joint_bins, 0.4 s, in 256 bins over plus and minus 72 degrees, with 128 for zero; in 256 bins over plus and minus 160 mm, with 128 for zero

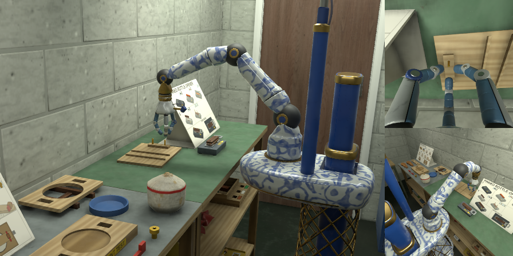R joints 9 39 20 80 -15 64 -48, 596 34 87, -1 -1 -100, 47 88 -1, 23, tips 0 -20 147, 17 10 147, -17 10 146. Torso joints 512. Base. Camera -245 1772 619, 36 -90 -26, -92 -38 3

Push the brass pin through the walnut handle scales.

128 130 128 127 128 127 128 43 128 128 128 128 128 128 128 128 128 128 128 128 128
